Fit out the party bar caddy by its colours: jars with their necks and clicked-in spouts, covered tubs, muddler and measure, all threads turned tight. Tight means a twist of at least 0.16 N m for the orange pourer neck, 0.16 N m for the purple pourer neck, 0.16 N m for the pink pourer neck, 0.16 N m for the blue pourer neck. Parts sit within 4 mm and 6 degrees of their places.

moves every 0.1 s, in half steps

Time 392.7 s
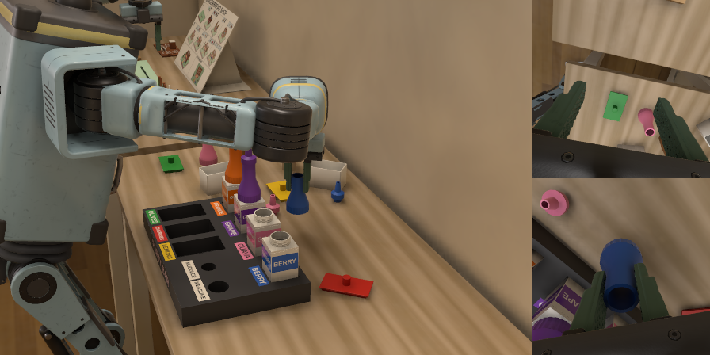C526 R514680607500600501598500482028e503615531 L412640745500600500595500531070e339609748

R482428412498462502500
R481440404500462500500
R479450397500462500500
R477458393498462502500
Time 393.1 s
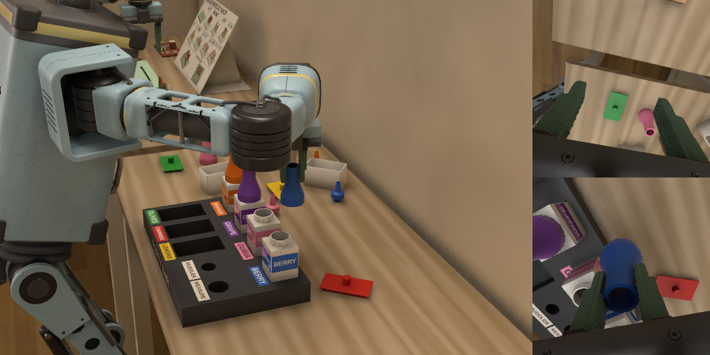C526 R510666586501600501599499510028e493610510 L412640745500600500595500531070e339609748

R475468391498462502500
R477476391498464500500
R477486391498464500500
R479496401500468502500
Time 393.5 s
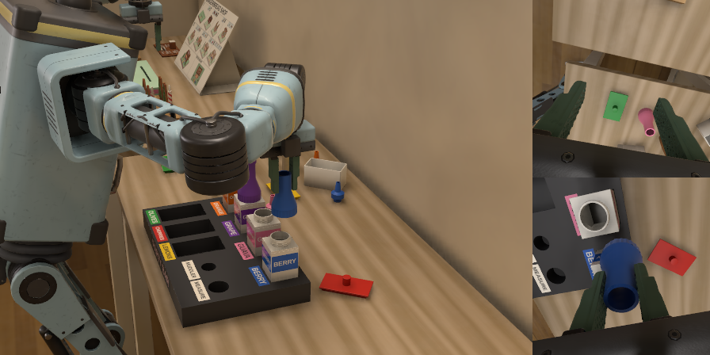C526 R505660562501600500593499538028e475610491 L412640745500600500595500531070e339609748

R486510430500478502500
R493520462498488500500
R498516486
hold
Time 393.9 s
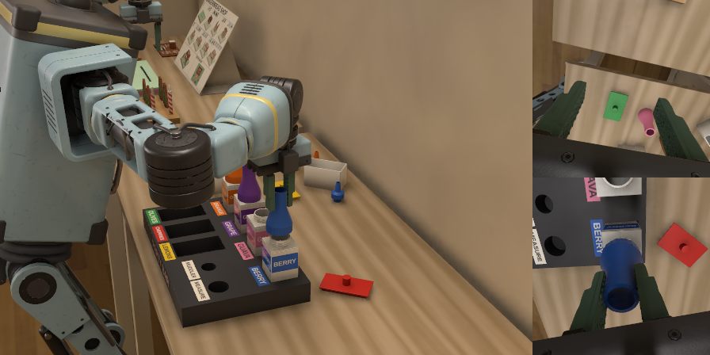C526 R503663552500600500588500548028e466611485 L412640745500600500595500531070e339609748

R500500500
hold
hold
R502504502
R504510502
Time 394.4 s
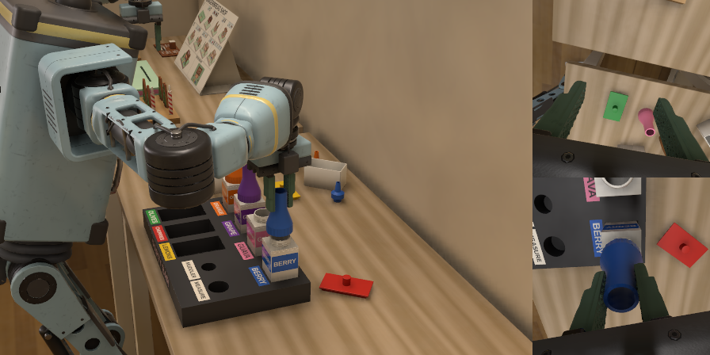C526 R503663552500600500588500547028e466611485 L412640745500600500595500531070e339609748

R502512500
R500510500
R500510500
R500512500
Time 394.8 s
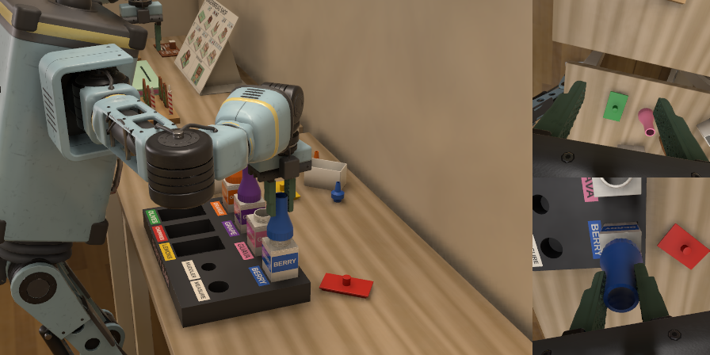C526 R503666552500600500588500547028e466611485 L412640745500600500595500531070e339609748

R500512500
R500510500
R500506500
hold
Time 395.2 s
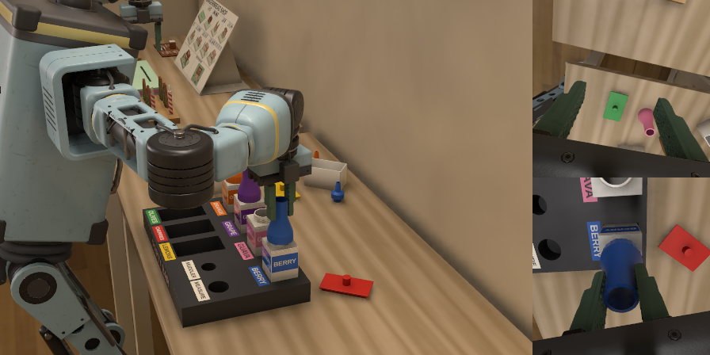C526 R503668552500600500588500547028e466611485 L412640745500600500595500531070e339609748

hold
R500500500502544500500
R500500500502590500500
R500500500500606500500
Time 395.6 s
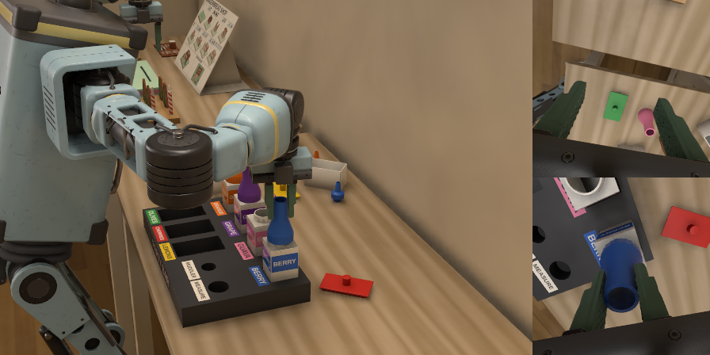C526 R503668552500600500600500507028e466611485 L412640745500600500595500531070e339609748

R500500500500608500500
R500500500500608500500
R498500500500608500500
R498500500500608500500
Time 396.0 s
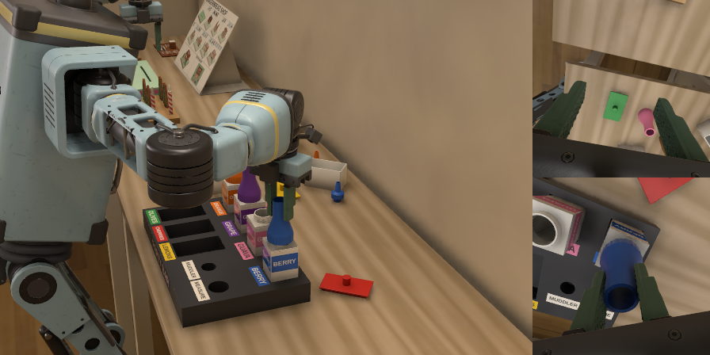C526 R503668552500600500573500432028e466611485 L412640745500600500595500531070e339609748

R500500500500608500500
R500500500500608500500
R500500500500608500500
R500500500500608500500
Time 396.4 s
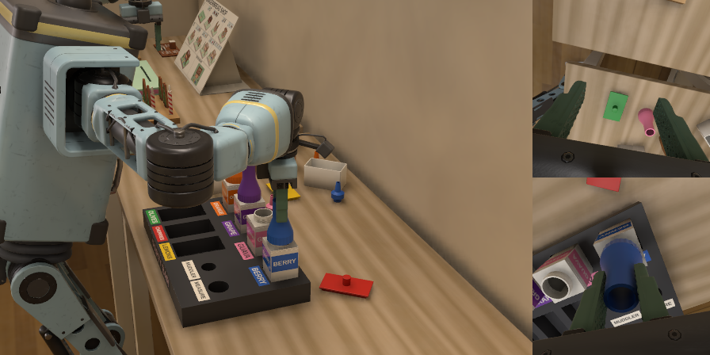C526 R503668552500600500501500400028e466611485 L412640745500600500595500531070e339609748

R500502500500608500500
R500502500500608500500
R498502500500608500500
R498502500500608500500
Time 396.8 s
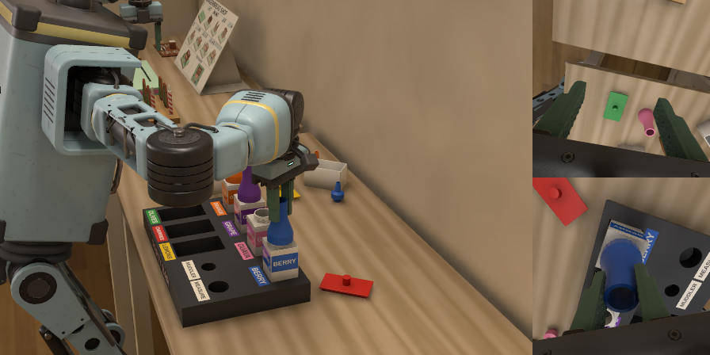C526 R503668552500600500436500423028e466610485 L412640745500600500595500531070e339609748

R500502500500608500500
R500502500500608500500e498504500
R500502500500602500510
R500502500500564500509
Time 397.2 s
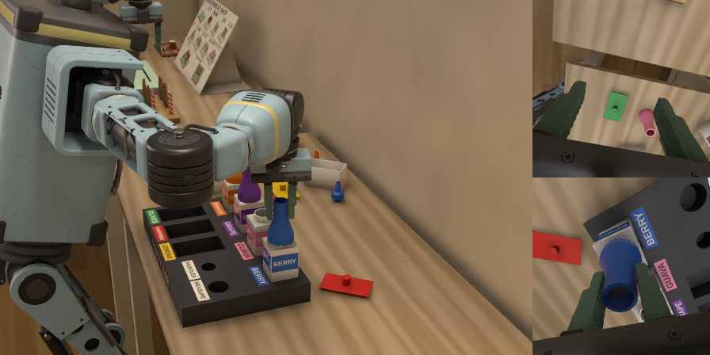C526 R503669552500600500400500498037e466611485 L412640745500600500595500531070e340610748

R500500500500522500500
hold
R500500500500492500500
R500500500500454500500
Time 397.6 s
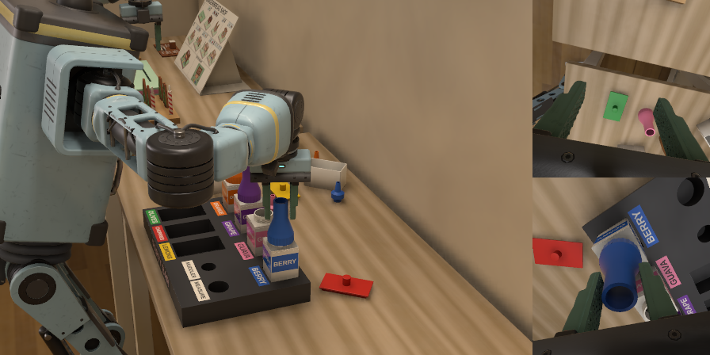C526 R503669552500600500400500496037e466611485 L412640745500600500595500531070e339610748

R500500500500412500500
R500500500500394500500
R500500500500392500500
R500500500500392500500
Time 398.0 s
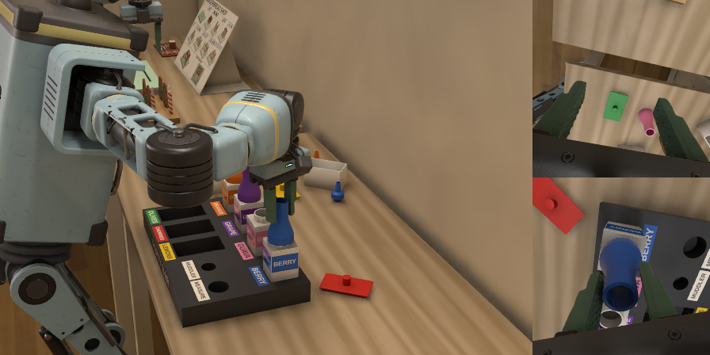C526 R503669552500600500425500434037e466611485 L412640745500600500595500531070e340610748

R500500500500390500500
R500500500498390500500
R500500500498390500500
R500500500500390500500
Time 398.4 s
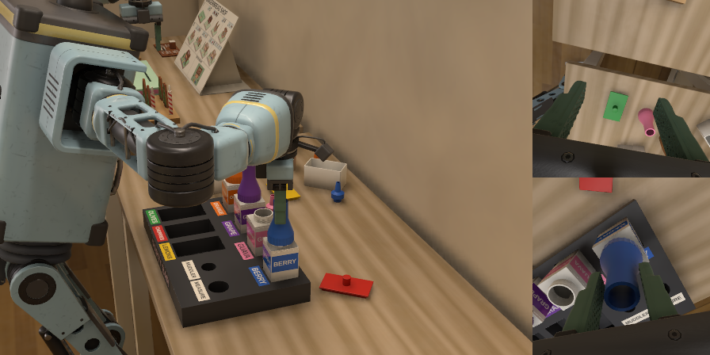C526 R503669552500600500508500400037e466610485 L412640745500600500595500531070e340610748

R500500500500390500500e498506500 Le500500498
R500500500500390500500
R500500500500392500500
R500500500500392502500
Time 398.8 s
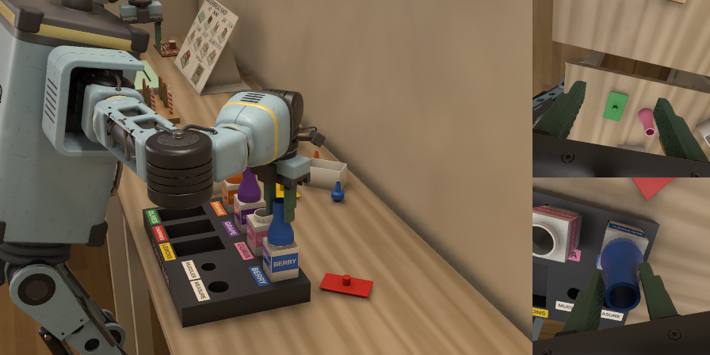C526 R503669552500600500578500438037e466611485 L412640745500600500595500531070e340610748

R500500500498390502500
R500500500500390500500
R500500500500390500500
R500500500500390500500
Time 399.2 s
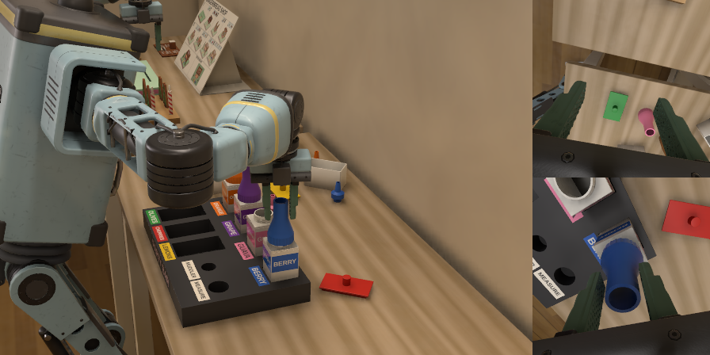C526 R503669552500600500599500516037e466611485 L412640745500600500595500531070e340609748

R500500502500392500500
R500500500500392500500
R500500500500390500500
R500500500498390500500
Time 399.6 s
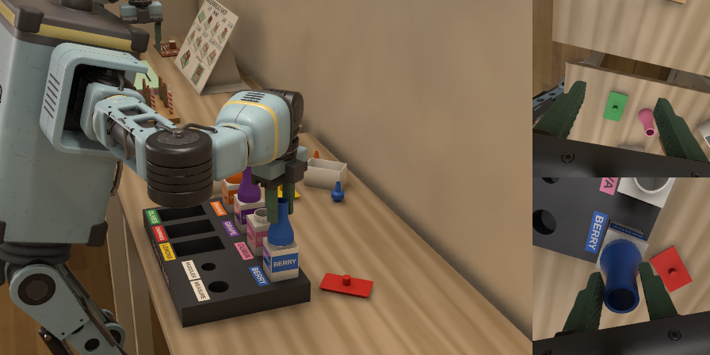C526 R503669552500600500556499583037e466611485 L412640745500600500595500531070e340609748

R500500500498390500500
R500500500500390502500
R500500500500398502500
R500500500500436500500
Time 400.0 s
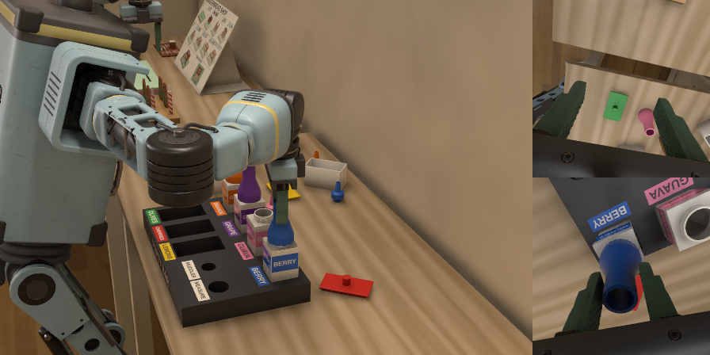C526 R503669552500600500489500599037e466610485 L412640745500600500595500531070e340610748

R500500500
hold
R500500500500500500488
hold
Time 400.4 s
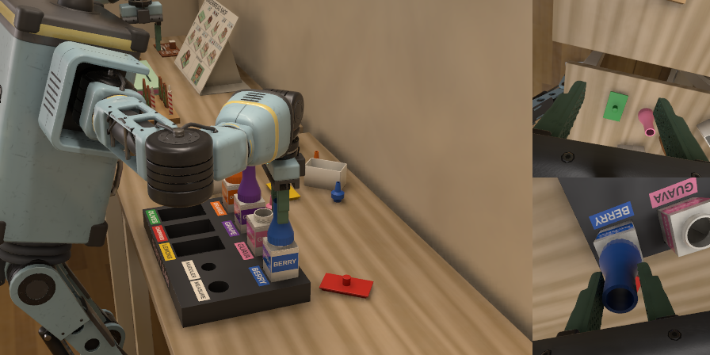C526 R503669552500600500479500598029e466610485 L412640745500600500595500531070e340610748

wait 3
R500500500500500500495
hold
hold
R500500500500546500500
R500500500500592500500
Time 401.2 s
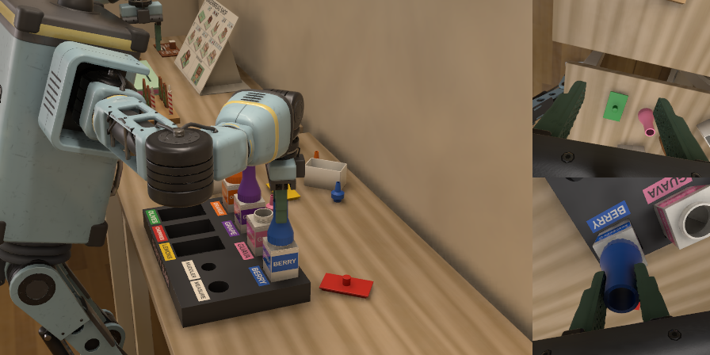C526 R503669552500600500502500600028e466610485 L412640745500600500595500531070e340610748

R500500500500608500500
R500502500500610500500
R500502500500610500500
R500500500500610500500
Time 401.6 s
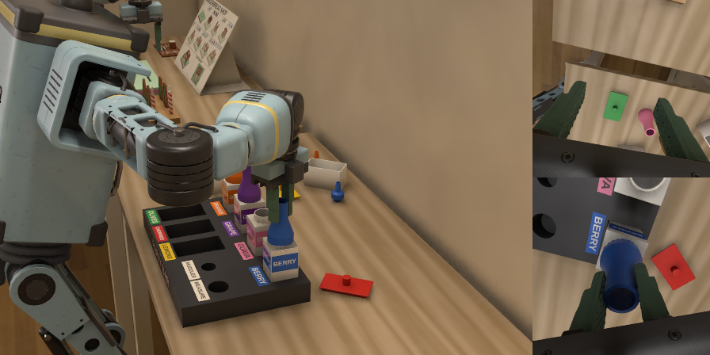C526 R503669552500600500575500566028e466610485 L412640745500600500595500531070e340609748

R500500500500610500500
R498500500500610500500
R498500500500610500500
R498502500500608500500
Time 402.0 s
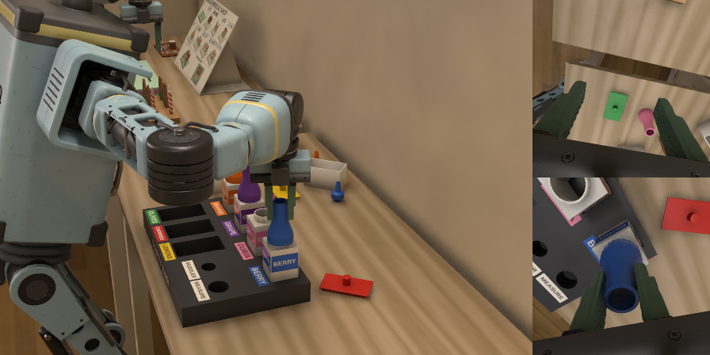C526 R503669552500600500599500490028e466610485 L412640745500600500595500531070e340610748

R500502500500608500500
R500502500500610500500
R500502500500610500500
R498502500502610500500
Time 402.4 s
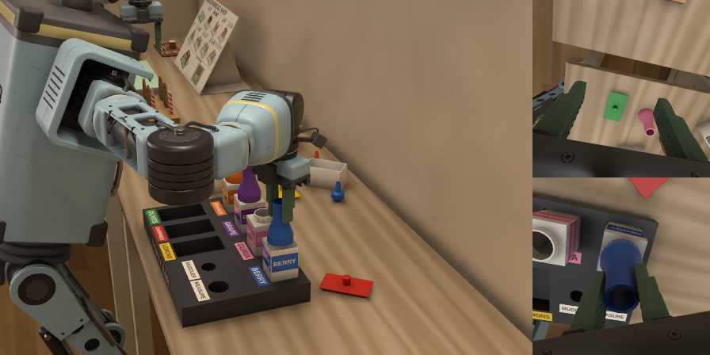C526 R503669552500600500568500427028e466610485 L412640745500600500595500531070e340609748

R498502500502610500500
R498502500500610500500
R500502500500610500500
R500502500500608500500
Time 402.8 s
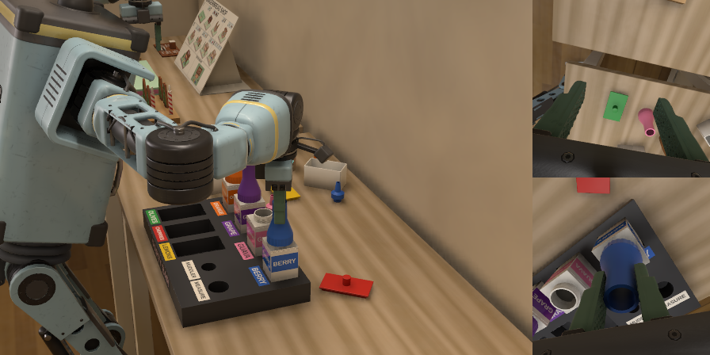C526 R503669552501600500482500402028e466610485 L412640745500600500595500531070e340610748

R500502500500610500500
R500502500500610500500e500508500 Le500500498
R500502500502610500500
R500502500500610500500
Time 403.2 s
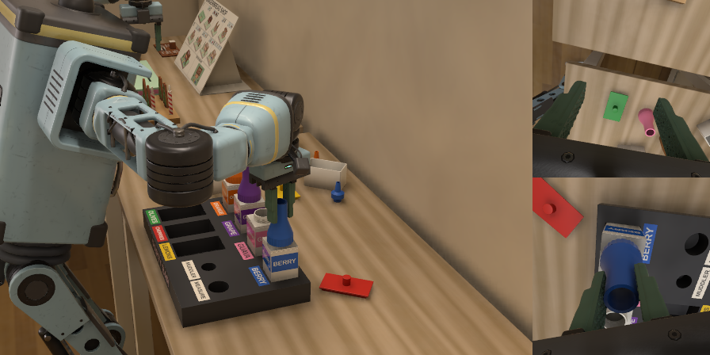C526 R503669552500600500416500446028e466610485 L412640745500600500595500531070e340610748

R500502502500608500500
R500502502500602500510
R500502500500564500508
hold
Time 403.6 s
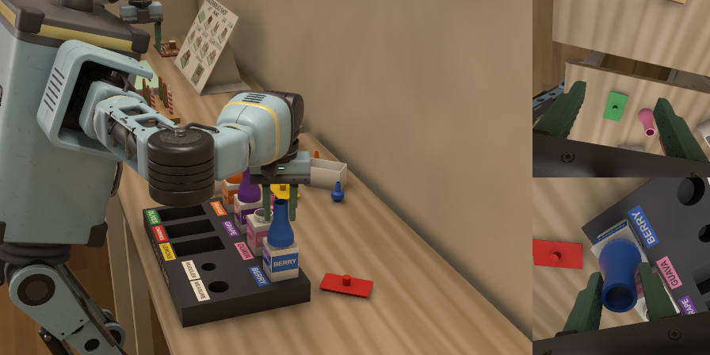C526 R503670552500600500400500502036e466610485 L412640745500600500595500531070e340609748

R500500500502504500500
R500500500500494500500
R500500500500456500500
R500500500500416500500
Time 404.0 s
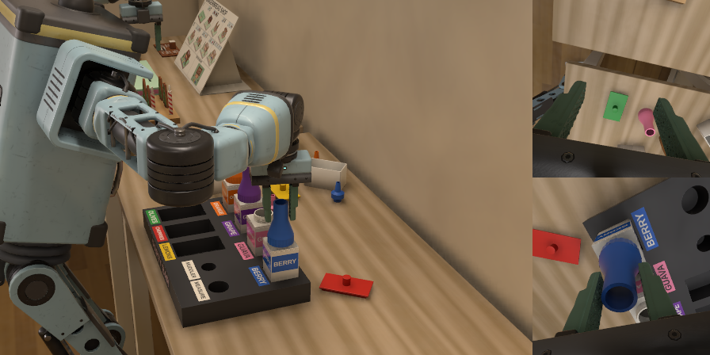C526 R503670552500600500402500480036e466610485 L412640745500600500595500531070e339609748

R500500500500398500500
R500500500500394500500
R500500500500394500500
R500500500500396500500
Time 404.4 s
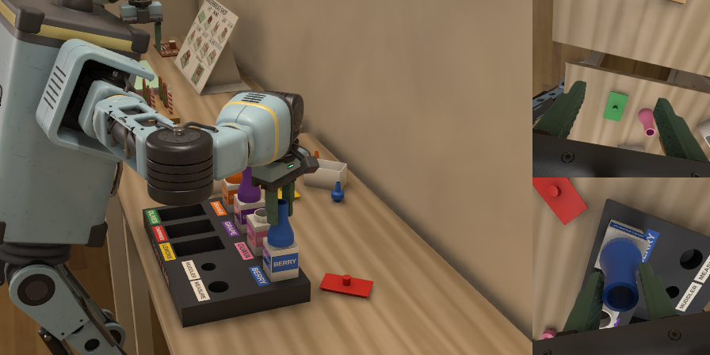C526 R503670552500600500445500417036e466610485 L412640745500600500595500531070e340609748

R500500500500396500500
R500500500498394500500
R500500500498394500500
R500500500500394500500
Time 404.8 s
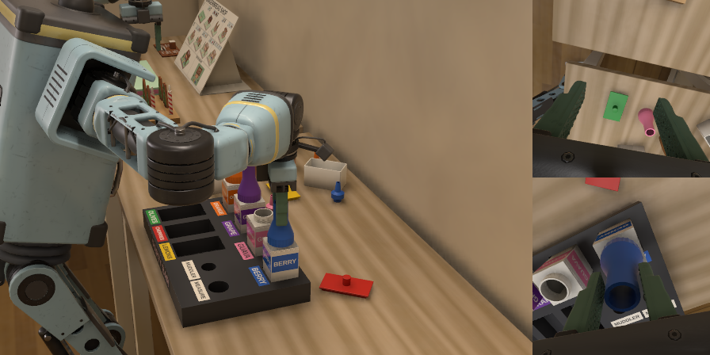C526 R503670552500600500521500402036e466610485 L412640745500600500595500531070e340609748

R500500500500396500500
R500500500500396500500
R500500500500394502500
R500500500500394502500
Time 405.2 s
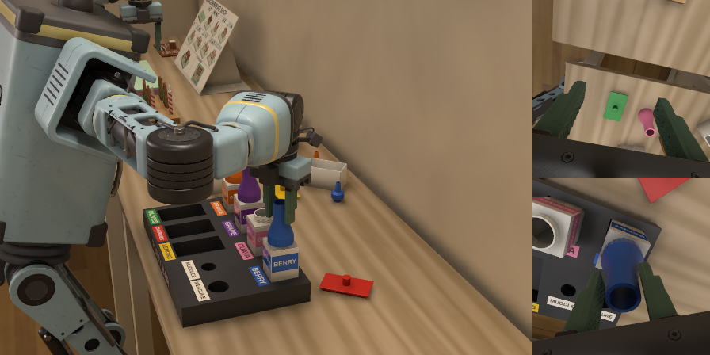C526 R503670552500600500584500446036e466610485 L412640745500600500595500531070e340609748

R500500500500396500500
R500500500500396500500e500506500 Le500500498
R500500500500394500500
R502500500500394500500
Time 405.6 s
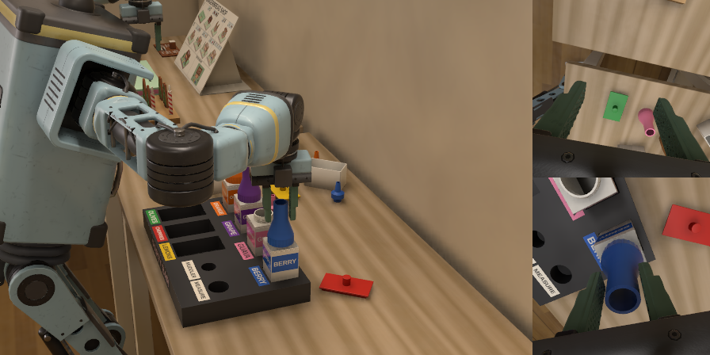C526 R503670552500600500598500522036e466610485 L412640745500600500595500531070e339609748

R500500500500396500500
R500500500500396500500
R500500500498394500500
R500500500498394500500
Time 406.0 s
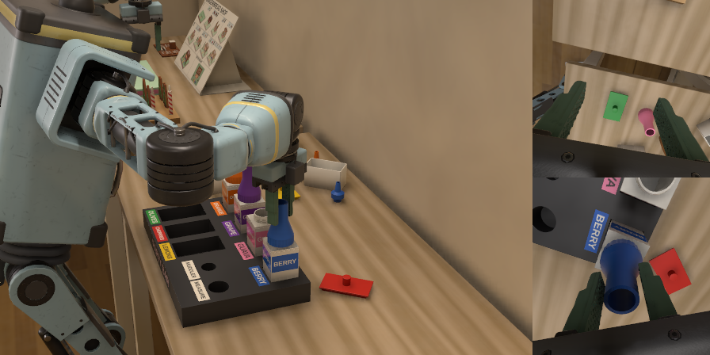C526 R503670552500600500553500585036e466610485 L412640745500600500595500531070e339609748

R500500500500396500500
R500500500500396502500
R500500500500396502500
R500500500500402500500
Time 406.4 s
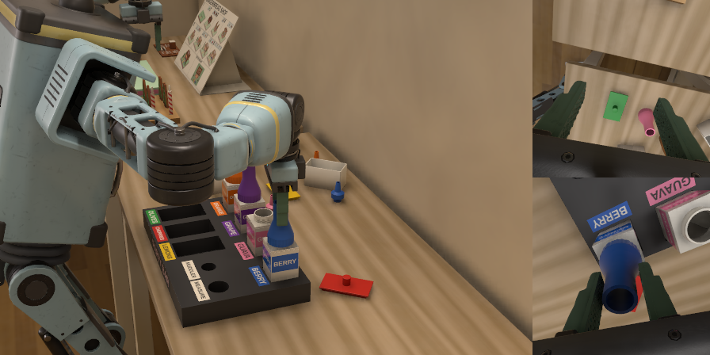C526 R503670552500600500478500598036e466610485 L412640745500600500595500531070e339609748

R500500500500438500500
R500500500500478500500
R500500500
R500500500500500500488
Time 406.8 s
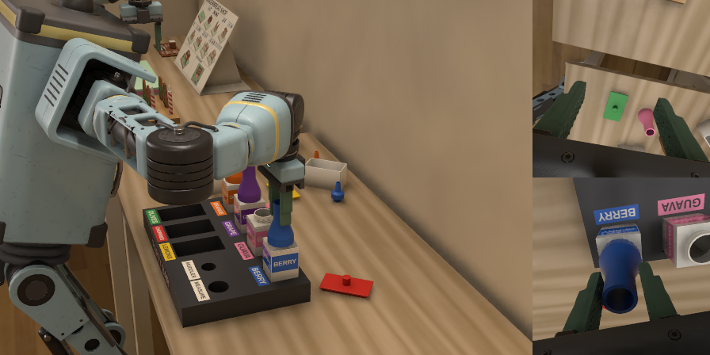C526 R503670552500600500460500592036e466610485 L412640745500600500595500531070e339609748

hold
hold
hold
R500500500500508500500
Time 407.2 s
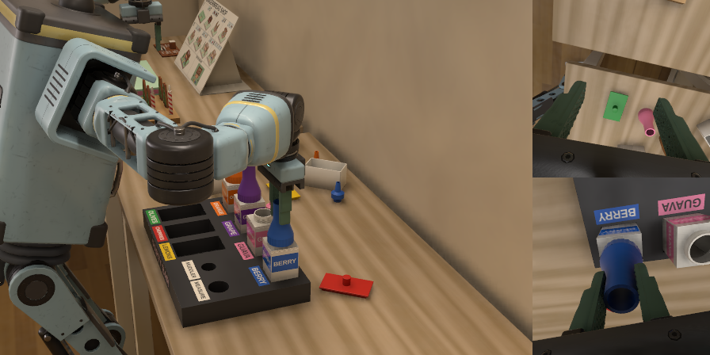C526 R503670552500600500461500592028e466610485 L412640745500600500595500531070e339609748

R500500500500546500495
R500500500500586500500
R500500500500606500500
R500500500500608500500
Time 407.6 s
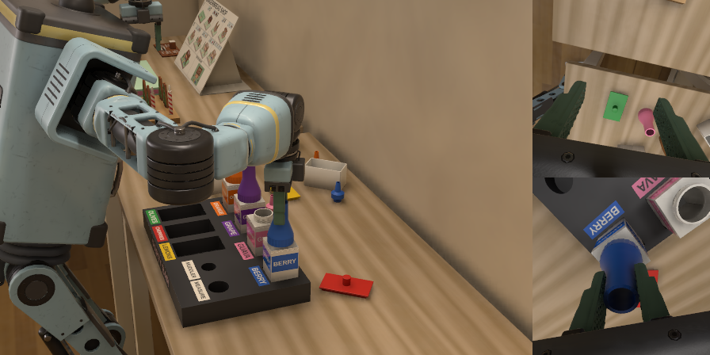C526 R503670552500600500523500597028e466610485 L412640745500600500595500531070e339609748

R498500500500610500500
R498500500500610500500
R500500500500610500500e500508500 Le500500498
R500500500500608500500
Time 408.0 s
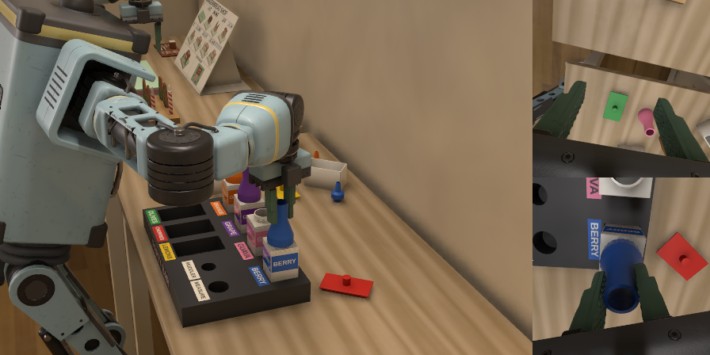C526 R503670552500600500587500549028e466610485 L413640745500600500595500531070e339609748

R500500500500608500500
R498500500500610500500
R498500500500610500500
R500500500500610500500
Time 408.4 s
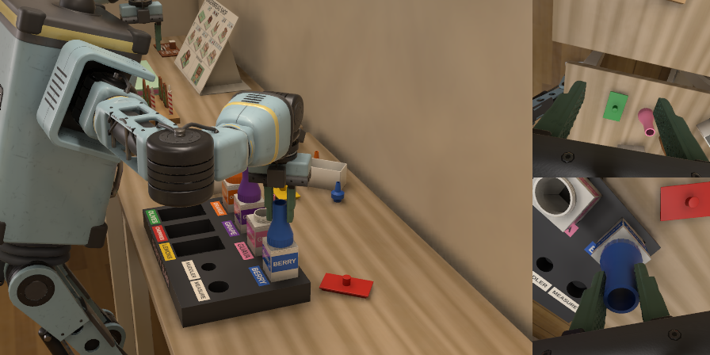C526 R503670552500600500595500470028e466610485 L412640745500600500595500531070e339609748

R500500500500610500500
R500500500500610500500
R498500500500610500500
R498500500500608500500
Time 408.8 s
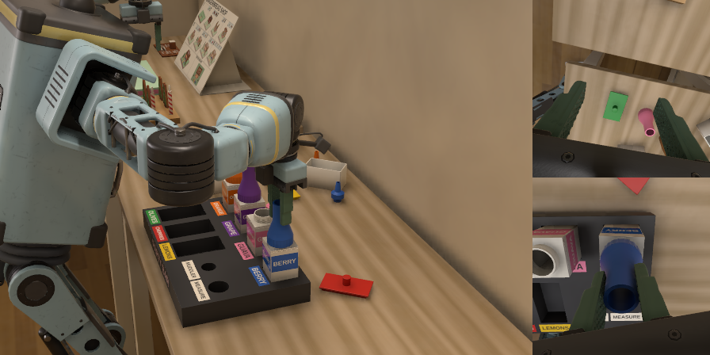C526 R503670552500600500542500409028e466610485 L412640745500600500595500531070e339609748

R500500500500608500500
R500500500502610500500
R500500500502610500500
R500500500500610500500
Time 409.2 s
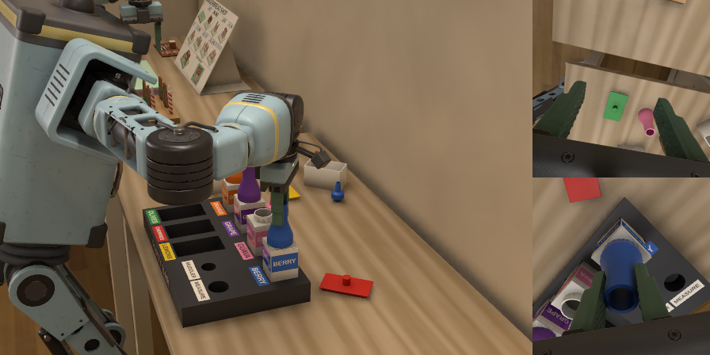C526 R503670552500600500463500407028e466610485 L412640745500600500595500531070e339609748

R500500500500610500500
R500500500500610500500
R500500500500612500500
R500500500500604500500
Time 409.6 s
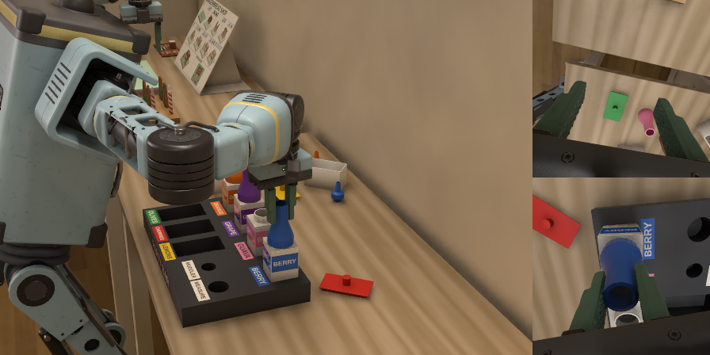C526 R503670552500600500411500455028e466610485 L412640745500600500595500531070e339609748

R498500500500564500500
R498500500500526500500
hold
hold
